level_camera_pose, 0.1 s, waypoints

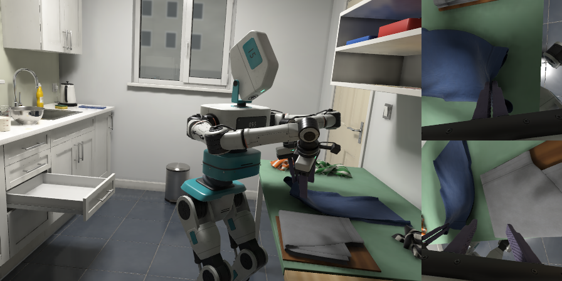R 373 383 1145, 22 87 45, -46 49 -74, 70. L 418 461 1450, 26 97 0, -97 26 1, 5. Base. Camera 1353, 1 20 98, 100 -7 0
R593596536522587545454549426070 L604615612526597500403526501005 B500500500

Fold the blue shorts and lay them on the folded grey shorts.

L609610612526597500403526501000
